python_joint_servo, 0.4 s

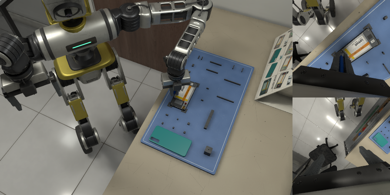R joints 155 36 -120 94 -41 101 -131, 359 -183 381, 0 0 -100, 0 100 0, 110. L joints 80 79 -84 130 -94 88 -143, 321 299 65, 0 0 -100, 25 97 0, 12. Torso joints 343. Base. Camera 910 -45 1059, -52 19 -83, 40 92 -4
right.servo_j([2.707, 0.634, -2.101, 1.647, -0.707, 1.766, -2.291])
right.gripper.move(0.110)
left.servo_j([1.394, 1.381, -1.473, 2.272, -1.644, 1.534, -2.501])
left.gripper.move(0.012)
torso.move(0.343)
base.move(0.000, 0.000, 0.000)

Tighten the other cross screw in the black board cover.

left.servo_j([1.355, 1.381, -1.431, 2.272, -1.647, 1.541, -1.677])
left.gripper.move(0.009)
